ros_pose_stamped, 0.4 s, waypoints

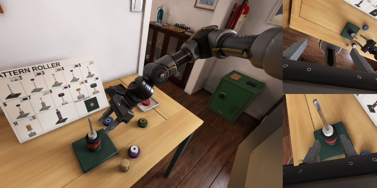R 505 -114 135, 26 69 -67, 94 -34 0, 51. L 571 158 513, 0 0 -100, 0 -100 0, 110. Camera 205 89 582, 45 -64 -62, -76 -64 11
right_pose: {position: {x: 0.5050, y: -0.1141, z: 0.1351}, orientation: {x: -0.749, y: -0.524, z: -0.333, w: 0.231}}
right_gripper: {position: 0.0513}
left_pose: {position: {x: 0.5706, y: 0.1584, z: 0.5131}, orientation: {x: 1.000, y: 0.000, z: -0.001, w: 0.000}}
left_gripper: {position: 0.1100}

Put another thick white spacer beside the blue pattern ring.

right_pose: {position: {x: 0.5183, y: -0.0677, z: 0.1158}, orientation: {x: -0.748, y: -0.524, z: -0.334, w: 0.234}}
left_pose: {position: {x: 0.5708, y: 0.1582, z: 0.5130}, orientation: {x: 1.000, y: 0.001, z: -0.001, w: 0.000}}
